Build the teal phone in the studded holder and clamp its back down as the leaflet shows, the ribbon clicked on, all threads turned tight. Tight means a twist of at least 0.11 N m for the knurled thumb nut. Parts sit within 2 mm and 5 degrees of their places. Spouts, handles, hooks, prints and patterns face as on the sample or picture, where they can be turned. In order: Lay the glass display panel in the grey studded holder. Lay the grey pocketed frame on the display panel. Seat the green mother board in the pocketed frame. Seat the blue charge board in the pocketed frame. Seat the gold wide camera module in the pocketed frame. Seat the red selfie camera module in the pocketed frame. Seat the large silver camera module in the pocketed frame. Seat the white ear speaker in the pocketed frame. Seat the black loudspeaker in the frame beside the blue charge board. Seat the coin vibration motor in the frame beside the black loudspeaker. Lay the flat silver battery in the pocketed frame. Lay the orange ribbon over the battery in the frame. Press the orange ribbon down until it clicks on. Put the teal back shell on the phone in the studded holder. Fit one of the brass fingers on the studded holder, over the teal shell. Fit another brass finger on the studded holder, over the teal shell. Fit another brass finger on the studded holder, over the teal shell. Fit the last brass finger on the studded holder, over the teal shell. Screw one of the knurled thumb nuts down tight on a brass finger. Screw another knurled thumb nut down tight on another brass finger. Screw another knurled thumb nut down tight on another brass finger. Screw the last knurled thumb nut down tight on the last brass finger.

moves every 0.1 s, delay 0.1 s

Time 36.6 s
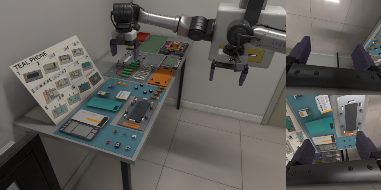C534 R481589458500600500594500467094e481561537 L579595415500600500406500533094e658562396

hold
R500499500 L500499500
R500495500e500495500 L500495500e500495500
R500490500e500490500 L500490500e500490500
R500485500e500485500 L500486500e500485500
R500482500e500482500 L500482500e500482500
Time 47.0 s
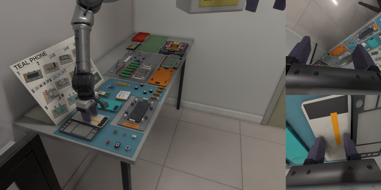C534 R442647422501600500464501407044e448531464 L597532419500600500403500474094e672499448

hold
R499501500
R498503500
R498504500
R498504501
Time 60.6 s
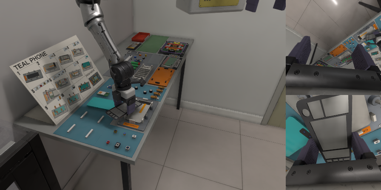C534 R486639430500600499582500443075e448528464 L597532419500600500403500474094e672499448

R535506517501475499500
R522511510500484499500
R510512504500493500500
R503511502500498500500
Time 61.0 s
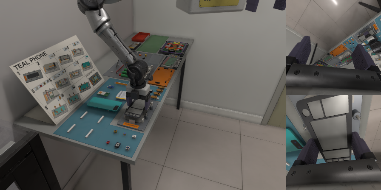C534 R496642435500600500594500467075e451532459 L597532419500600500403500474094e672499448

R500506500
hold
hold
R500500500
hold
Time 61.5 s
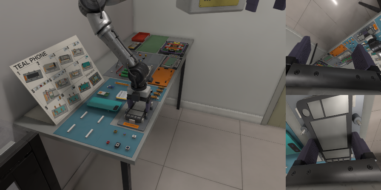C534 R497644435500600500594500467075e451533458 L597532419500600500403500474094e672499448

hold
R500501500
R500503500
R500504500
R500505500
R500505500
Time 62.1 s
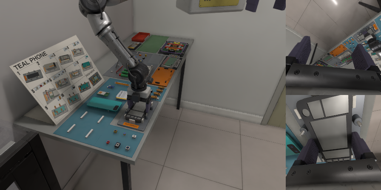C534 R496645436500600500594500467075e452534458 L597532419500600500403500474094e672499448

R500505500e504501494
R500504500e504501494
R500503500e502501497
R500502500e501502499
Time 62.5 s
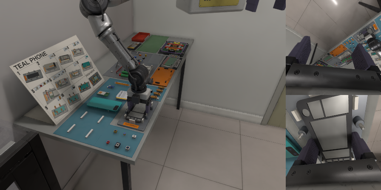C534 R496647436500600500594500467075e453535456 L597532419500600500403500474094e672500448

Re501501499
R500500500500500501500
hold
R500500500
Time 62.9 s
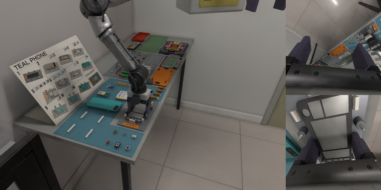C534 R496648436500600500594500467075e454535456 L597532419500600500403500474094e672499448

hold
R500500500500500500510
R500500500500500500504
R500499500
R500494500
R499488501500500500466
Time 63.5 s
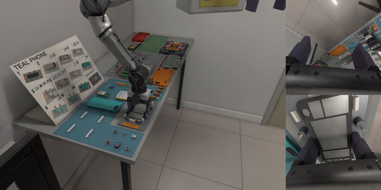C534 R496647436500600500594500467082e453534456 L597532419500600500403500474094e672499448

R494482505
R486478511
R474484520
R465494528
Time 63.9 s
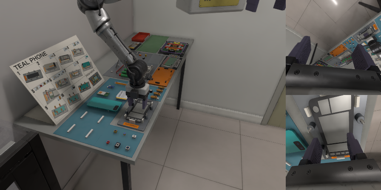C534 R492639439500600500594500467049e447528465 L597532419500600500403500474094e672499448

R460500533
R460500533
R459500533
R460500532
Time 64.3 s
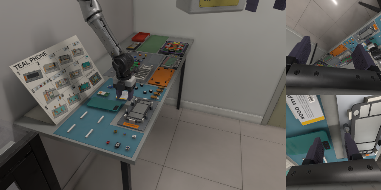C534 R475639452500600500594500467048e441522479 L597532419500600500403500474094e672500448

R460500532
R459501533500501499500
R459503533e497487512 Le500500500
R462505530
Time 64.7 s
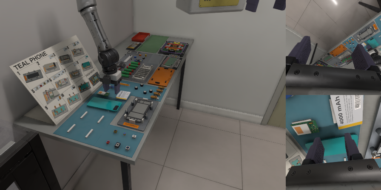C534 R456639466501600500594499466048e438515488 L597532419500600500403500474094e672499448

R471513523
R481520515
R491518507
R498511502
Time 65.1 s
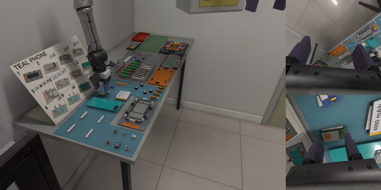C534 R445645475501600500594499466048e439519485 L597532419500600500403500474094e672500448

R500505500
hold
hold
R500502499
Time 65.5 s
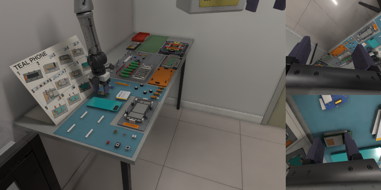C534 R445647475501600500594499466048e439520484 L597532419500600500403500474094e672499448

R500504500
R501505500
R501505500
hold
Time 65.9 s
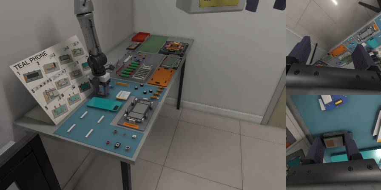C534 R445649475501600500594499466048e440522482 L597532419500600500403500474094e672499448

hold
R500501500500500501486
hold
hold
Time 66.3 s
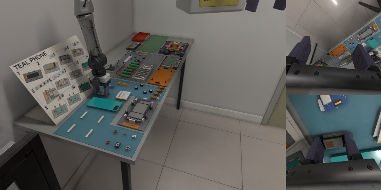C534 R445649475500600500594500466048e440522482 L597532419500600500403500474094e672499448

hold
hold
R499501500
hold
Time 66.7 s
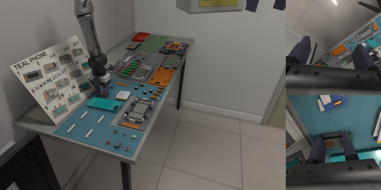C534 R445649475500600500594500466039e440522482 L597532419500600500403500474094e672500448

hold
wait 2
R500495500500500500500
R501487499
R506477493
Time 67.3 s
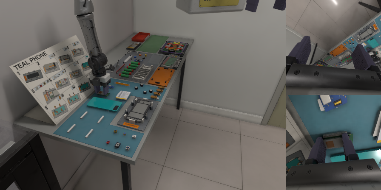C534 R445648474500600500594500466039e439519484 L597532419500600500403500474094e672500448

R514472485
R524479474
R532491466
R537498461
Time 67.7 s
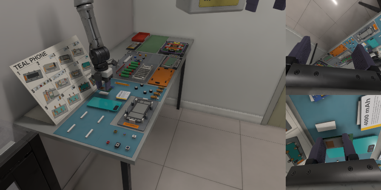C534 R453638467500600500594500466039e438515487 L597532419500600500403500474094e672499448

R537499459
R536500460
R536500460500499500500
R537500461
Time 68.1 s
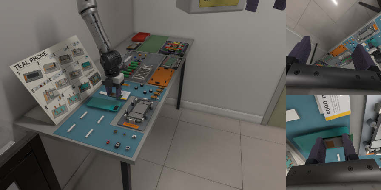C534 R469638450500600500594500466039e441522478 L597532419500600500403500474094e672499448

R537500461
R536501461
R533503464
R524510473
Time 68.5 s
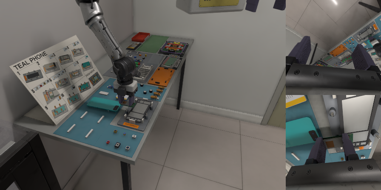C534 R486638433500600500594500467039e447530466 L597532419500600500403500474094e672499448

R514516485
R506516494
R502511499
R500506500
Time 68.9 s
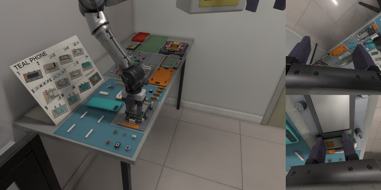C534 R491644427500600500594500467039e451535461 L597532419500600500403500474094e672499448

R499502500
hold
hold
hold
R500502500
